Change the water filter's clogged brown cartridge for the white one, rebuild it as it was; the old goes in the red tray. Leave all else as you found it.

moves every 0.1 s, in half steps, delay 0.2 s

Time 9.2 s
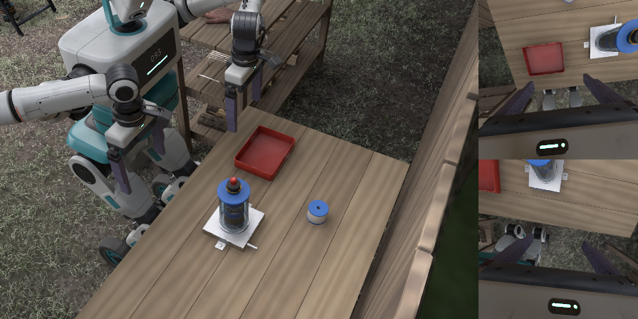C547 R444709425500600500453500412128e371649409 L505707474500600500453500412128e511652548

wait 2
R500500497500502500500
R496498495501504498500
R494498491502506497500
R494496488502506497500e483510500
R493496485503508495500e478508504
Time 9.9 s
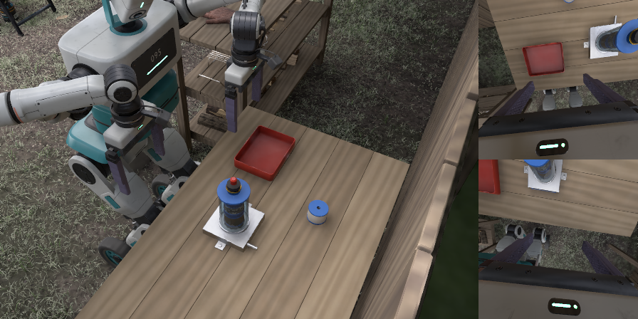C547 R443709424501600501451502413128e369651409 L505707474500600500453500412128e511652548

R492496484505512493500e474516501
R490496480505512493500e475524497
R490498480507514493500e474528496
R490500480510514493500e472530497
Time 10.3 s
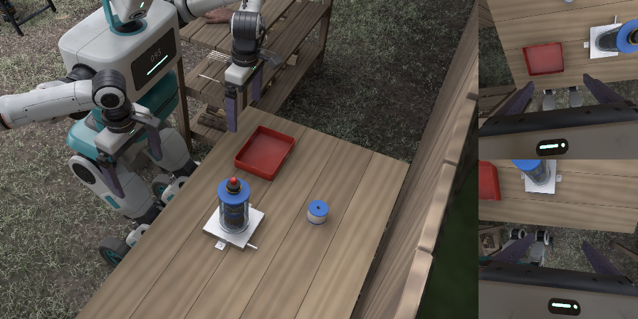C547 R441708420506600504444507417128e364655409 L505707474500600500453500412128e511652548

R490500480510514493500e471536496
R490502483511512491500e476540495
R493506485511512491500e477544494
R497508488513512492500e484546491
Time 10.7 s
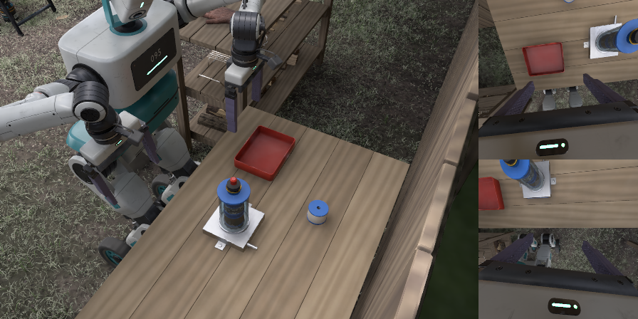C547 R439708416514598512437518425128e358663408 L505707474500600500453500412128e511652548

R500510490516510492500e490550490
R503512495516506492500e494554488
R508512499516504492500e505552486
R515512503515502493500e512552484
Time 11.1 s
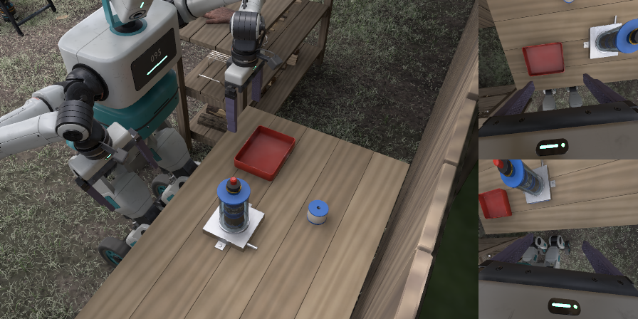C547 R439710414523594523433533433128e355675405 L505707474500600500453500412128e511652548

R520512507513500495500e521550481
R523510512513496495500e530546479
R530510517512492497500e537546480
R533508519511490498500e547538479 Le500496500
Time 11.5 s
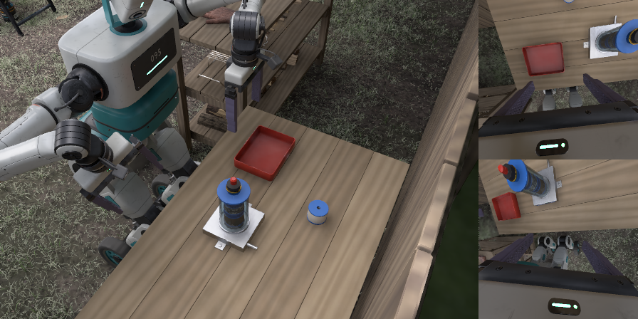C547 R443712416527591533435542437128e359686401 L505707474500600500453500412128e511652548

R538504522508490499500e550526479
R537498527503488500500e557520479
R537496527502486501500e560508481
R537494527498486503500e560498484
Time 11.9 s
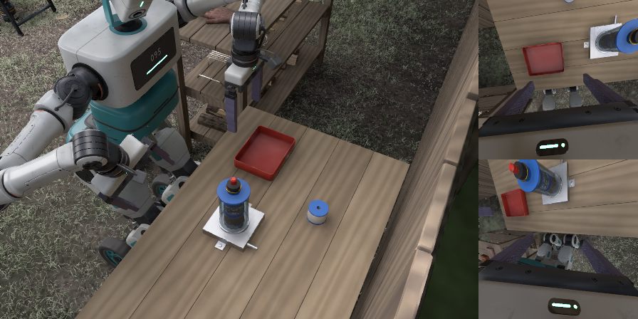C547 R451713421524588541441546434128e371693397 L505707474500600500453500412128e511652548

R536492526495486504500e561488487
R534490524492486504500e559480490 Le500500500
R530488524489486505500e556472494 Le498502499
R528486520487488505500e553466498
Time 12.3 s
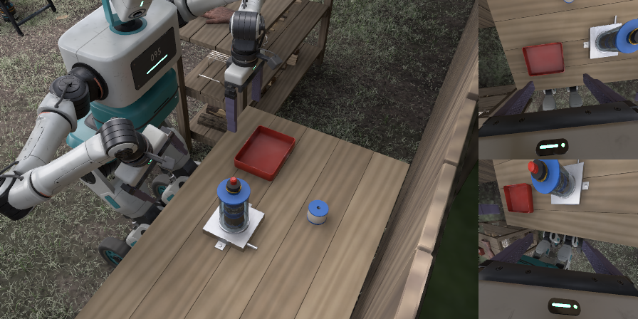C547 R459712426517590540447542426128e385691394 L505707474500600500453500412128e511652548

R524484517484490506500e549462501
R522484514483492507500e546456504
R517484510483494507500e540456506
R515482506482494504500e533456509
